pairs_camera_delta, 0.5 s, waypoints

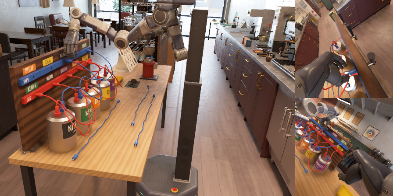R -45 -411 1917, -45 89 10, -82 -37 -43, 26, tips 15 26 124, 21 67 125, 4 67 125, -13 68 121, -27 70 109. L -453 -251 1460, -8 86 51, 8 -50 86, 26, tips 15 -26 124, 21 -67 125, 4 -67 125, -13 -68 122, -28 -70 109. Base. Camera 734, 4 -93 -37

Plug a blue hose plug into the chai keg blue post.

R: position x=+0 y=+0 z=+0 thumb thumb_x=+0 thumb_y=+0 thumb_z=+0 index index_x=+0 index_y=+0 index_z=+0 middle middle_x=+0 middle_y=+0 middle_z=+0 ring ring_x=+0 ring_y=+0 ring_z=+0 little little_x=-1 little_y=+0 little_z=+1 | L: position x=+62 y=-58 z=-34 rotation rx=-5.0 ry=+8.6 rz=+12.2 grip=+1 thumb thumb_x=+0 thumb_y=+1 thumb_z=+0 index index_x=+0 index_y=+0 index_z=+0 middle middle_x=+0 middle_y=+0 middle_z=+0 ring ring_x=+0 ring_y=+0 ring_z=+0 little little_x=+0 little_y=+0 little_z=+0
